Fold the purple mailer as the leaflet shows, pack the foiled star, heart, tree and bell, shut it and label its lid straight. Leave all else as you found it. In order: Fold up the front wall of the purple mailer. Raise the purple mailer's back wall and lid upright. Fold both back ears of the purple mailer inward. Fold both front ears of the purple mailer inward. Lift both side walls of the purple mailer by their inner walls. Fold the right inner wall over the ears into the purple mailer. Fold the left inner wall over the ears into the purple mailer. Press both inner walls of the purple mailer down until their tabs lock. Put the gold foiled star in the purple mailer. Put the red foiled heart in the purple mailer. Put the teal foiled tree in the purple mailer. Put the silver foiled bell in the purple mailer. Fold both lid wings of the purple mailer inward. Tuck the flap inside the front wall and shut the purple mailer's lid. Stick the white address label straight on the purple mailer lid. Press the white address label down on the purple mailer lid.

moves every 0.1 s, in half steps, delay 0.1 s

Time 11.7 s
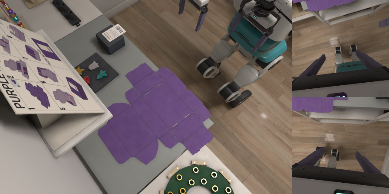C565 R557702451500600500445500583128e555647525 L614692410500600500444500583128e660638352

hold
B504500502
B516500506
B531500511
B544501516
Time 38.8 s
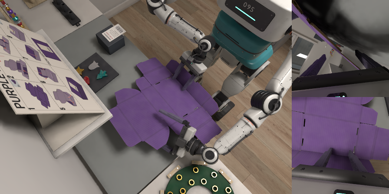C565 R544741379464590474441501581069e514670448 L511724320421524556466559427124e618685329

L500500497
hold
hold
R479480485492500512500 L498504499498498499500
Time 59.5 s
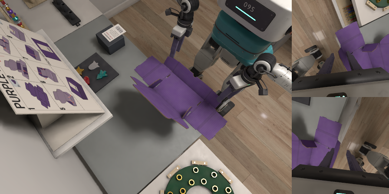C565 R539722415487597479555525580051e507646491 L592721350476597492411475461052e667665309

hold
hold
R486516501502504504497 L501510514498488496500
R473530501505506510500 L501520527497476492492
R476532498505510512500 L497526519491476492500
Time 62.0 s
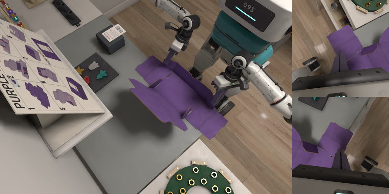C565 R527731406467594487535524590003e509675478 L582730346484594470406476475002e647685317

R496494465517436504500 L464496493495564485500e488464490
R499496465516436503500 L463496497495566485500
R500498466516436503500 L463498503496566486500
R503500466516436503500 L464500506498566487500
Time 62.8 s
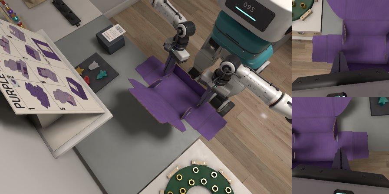C565 R528730391477596482443502582003e507666470 L567729347480596481427498568002e640673314

R522502477509436505500 L479500522494566495500e491484498
R524502481506436505500 L482500524495566496500e494494500
R524502484506436505500 L485502527495568496500
R526502488508436506500 L491502529495568496500
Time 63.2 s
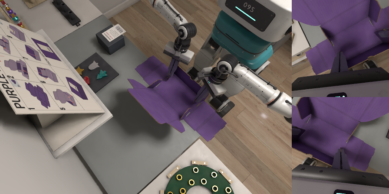C565 R533730386483596478411495545003e507664467 L563730352477597488469505595002e637670314

R528504492508434506500 L494502529495568496500
R529504493508434506500 L498502527494568498500
R530504499508436506500 L502502528495568496500
R529506503508436506500e498486496 L506502526495568496500
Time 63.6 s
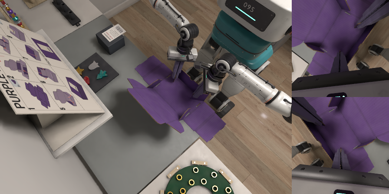C565 R539731384489597477401488498003e507662464 L562730359477597495520510597002e636669314

R526506506507438504500 L509502523495564496500
R515504505506462502500 L507500514498540499500
R503502503502486501500 L503500505502516501500
hold
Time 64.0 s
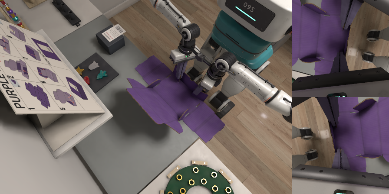C565 R544731385494597478408486463003e507660463 L563731362479598499553512584002e635668314

hold
hold
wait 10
R496502502500506500500 L500498500503498503500
R487500500494528500500 L498496490503474508500
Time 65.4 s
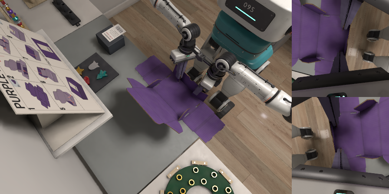C565 R544731385494597478408486463003e507660463 L563731362478598499553513584002e635668314

R477498499486550501500 L494494479503450515500
R473496501483562501500 L494492474503438518500
R471496504482564500500 L498492472504436520500e520508496
R471494507482564500500 L501492472506438521500
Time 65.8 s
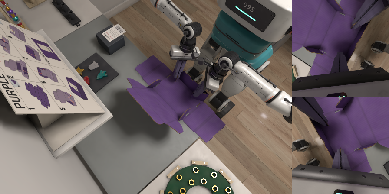C565 R540730385484595472401483500003e507662465 L562730358471595490518516597002e636670314

R471494512480564499500 L505490473506438521500
R474494515479564497500e500516516 L511492472507438522500
R474494518477562496500e501514514 L512492473509440523500
R477494520477560496500 L515492476509440523500
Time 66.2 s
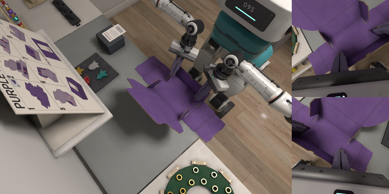C565 R534728387471590468413489548003e507666467 L563728352464591478469511595002e640673314

R481494523477556496514 L518494479509444523515
R489496517482538500500 L513496488504462520500
R497498510487518502531 L510498495501482514532
R500500506492510503500 L506500500499492510500
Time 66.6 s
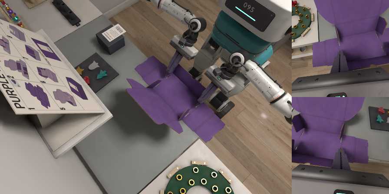C565 R531727391460585466435499576003e508670470 L567727349460586468438500578002e643678314

R502498504492508503500 L504500501498494509500
hold
L502498501500500503500
L500500500
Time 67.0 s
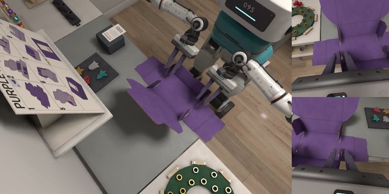C565 R531727392457583464438502579034e508672471 L567727349457583466435498576034e645679315

hold
hold
hold
R513464522500498494500 L522462508506502500500
R522432539497496485503 L544430514517504499503e538458480
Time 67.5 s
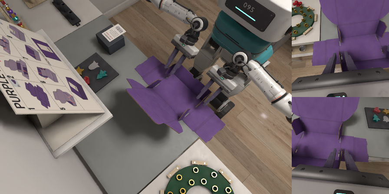C565 R531727392457583464438502578034e508672471 L567727349456583466435497576034e645679315

R503448542493490465500 L544448495535508499500
R477482536492486448504 L530482471552514500504
R461496530491484440500 L522498456561516499500
R458498527487484439506 L520498452564516502500
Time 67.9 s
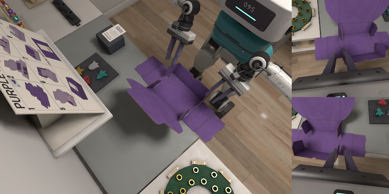C565 R531718400481589459436520574034e508665494 L576717347456589491440478577038e665671310

R457502529482486438500 L522502453563514506500
R461506533478486439500 L526506457562512511500
R478514541467490446500 L536516470558510521500
R494526550458496454500 L547526485556504532503
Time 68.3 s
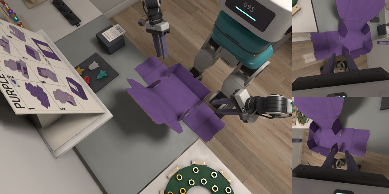C565 R522718407526581448446557562040e516662516 L581717337454581537449442564038e687666314

R505532556453502460500 L555532494550496540500
R507534553452506464500 L555536497543492542500
R504526538462508473500 L538528498531492532500
R504516520478506486500 L520516501518494518500
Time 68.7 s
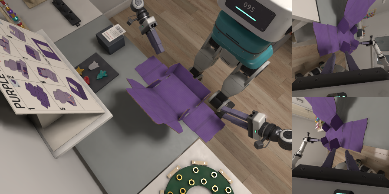C565 R521725419547548426470588537040e525662528 L592724334436546561469412535041e700666320

R505510510487502491500 L510510503511498512500
R505512507488502492500e507528501 L510512503509498511500
R505512507488504492500e518536510 L510512503511496509500
R505512510488504492500e521542510 L510512503511496509500e503524508
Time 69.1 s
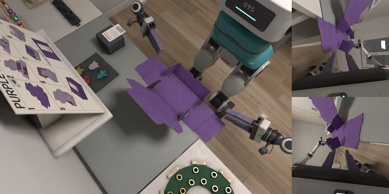C565 R522728422547532418479595525040e526666529 L595728334429531563479405524041e701668321

R502512513488504492500e522542508 L509512502509496511500e505536515
R502514513489504491500e522542505 L510512501509496511500e507540519
R503518508488506490500e526548504 L510516501511494512500e508548525
R507538501478516486500e548584502 L503540505518484518500e509584547
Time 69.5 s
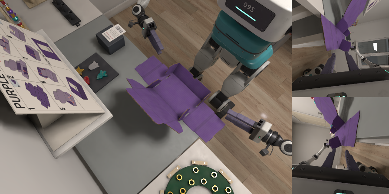C565 R522731425546522414486597517040e531674531 L598730334425521562486402516041e702675324

R508560497470528480500e576616494 L498560509526472525500e507614575
R506552500476526482500e569594490 L501552508520474520500e503592568
R503524500 L502524504509488508500
hold
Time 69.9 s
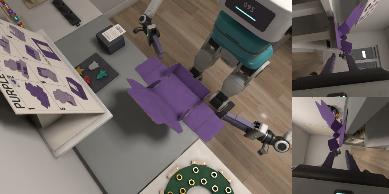C565 R524740425534501406499600501040e544694530 L598740336414500551499400500041e704694337

hold
R498500496500500500494 L496500499500500500493
R489498482e500516487 L481500492e489516504
R478500468500500500488e501530474 L466500481500500500487e476528506
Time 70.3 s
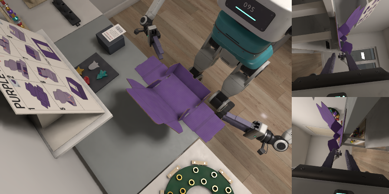C565 R524741424533500405500600500040e544695529 L598741335414499550500400499041e703695338

R471500460e499534465 L459498478e469532505
R473500461e499532465 L460500479e468530504
R483500477e498518477 L475500486e480518504
R495500493e500506494
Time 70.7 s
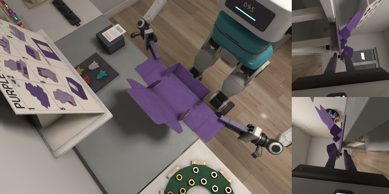C565 R518741417533500406500600500028e544702523 L590741331414499550500400498028e697702339

hold
R502500501500500500472 L502500501500498500472
L500500500
R500500500
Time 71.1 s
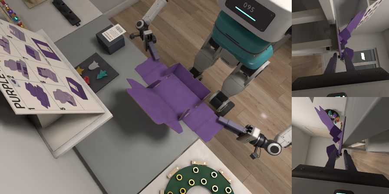C565 R517741416533500406500600500028e544703522 L589741331413499550500400498028e696703339

hold
hold
hold
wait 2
R503478497523500517500e497460537 L497476503479502482500e536460489
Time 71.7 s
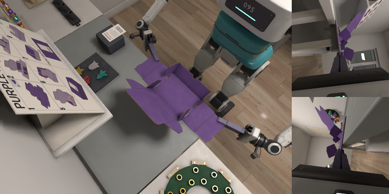C565 R517741416533500406500600500002e544703522 L589741331413499550500400499002e696703339

R505452494542500534500e487416568 L495452506459502465500e565416476
R513436488550498543500e460376563 L491438513450502457500e559378453
R517440480549498544500e434348538 L486440520448504459500
R520452480543496539500 L483452523455504464500
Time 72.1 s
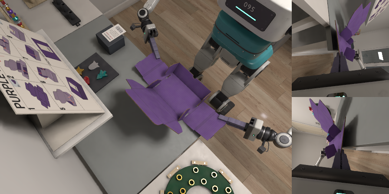C565 R518733415529531409479594526002e540686533 L588733331416531545478405524002e707686334

R519466484537496531500 L488468524463504469500
R519474487533496526500 L490476521468506473500
R519480487535496527500 L490480521468506470500
R514486486539496531500 L490484518463504466500
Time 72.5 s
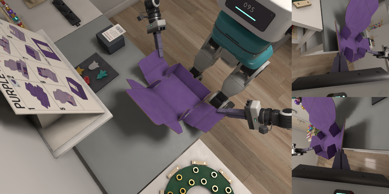C565 R521724411516563424456574552002e530663533 L585724335428562531457426551002e706664324

R512490486542496534500 L489488517460504463500
R510490482545498533500 L486490514459504462500
R513490479548498536500 L484490515456504460500
R515492479551498538500 L483492517453504457500
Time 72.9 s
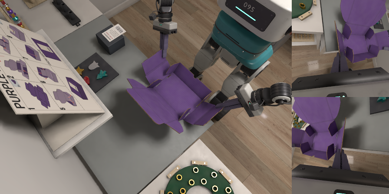C565 R524721409497584446441542570002e523679518 L583720338447584508442457570002e691678319

R518492476553498540500e451510295 L479492522451504456500e294514480
R531484461545498533500e463466300 L468484538459504462500e298470491
R546474442533498523500e477426317 L452474556471504473500e316442506
R543480450518498513500e490426376 L457480550485504484500e375442511
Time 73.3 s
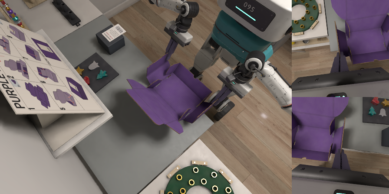C565 R528717403469593479436496577002e512683476 L579717343474593475436503577002e649682315

R519496477e497462448 L481494523494504492500e449466507
R504500495
hold
R491506511490500487500 L511504491515502510500
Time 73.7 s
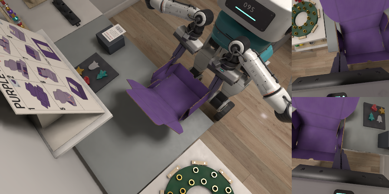C565 R534714397464592486436486576002e510673460 L573714350480593468437513577002e633674317

R475512529471500470500e496540646 L523512473535502527500e648530471
R465520541458500459500e515548710 L534520460547502535500e711534483
R465528541457500458500e539516720 L534526460548502536500
R472532536458498459500e555470707 L531530466548502533500
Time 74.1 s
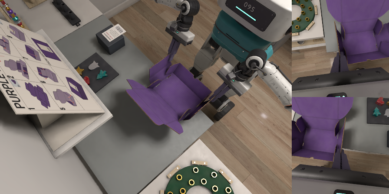C565 R529715402480592466436514576002e511679488 L577715345464592488438485577002e660679313

R478534532458498459500 L526536472548502533500
R482536527460498458534 L523538480548502533534
R486528517469498468500 L514530483536500525500
R494518508486500486500 L505518494518500510500
